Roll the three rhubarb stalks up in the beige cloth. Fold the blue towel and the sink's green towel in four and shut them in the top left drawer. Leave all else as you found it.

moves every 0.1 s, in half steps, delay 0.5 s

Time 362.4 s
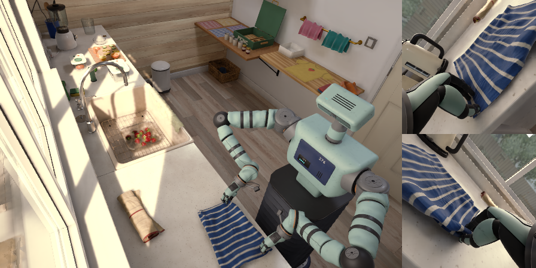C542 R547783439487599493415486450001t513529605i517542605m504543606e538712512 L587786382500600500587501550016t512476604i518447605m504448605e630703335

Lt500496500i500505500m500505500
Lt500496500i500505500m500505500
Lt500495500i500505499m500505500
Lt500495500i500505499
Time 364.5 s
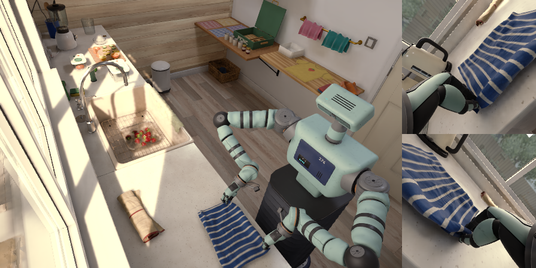C542 R547783439487599493415486450001t513529605i517542605m504543606e538712512 L584778381498600499586502550000t513470605i517459605m507459606e631697334

L498494499
hold
hold
L489508491501504498500
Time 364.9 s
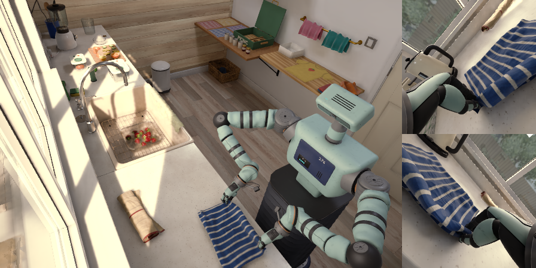C542 R547783439488599493415486450001t513529605i517542605m504543606e538712512 L578772378493600496586508550000t513470605i517459605m507459606e631693334

L479520481502508497500
L477524480503508495500
L482526483503508495500
L492528490503506495500
L499528497503502495500
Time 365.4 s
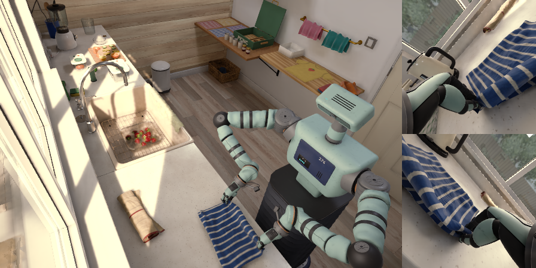C542 R547783439487599493415486450001t513529605i517542605m504543606e538712512 L576773377493600496587508549000t513470605i517459605m507459606e631693334

L503524502502500497500
L503516502501500498500t502477491e492508505
L503508502t501486494i500506497m497502497
Lt500502499i501490501m497490500
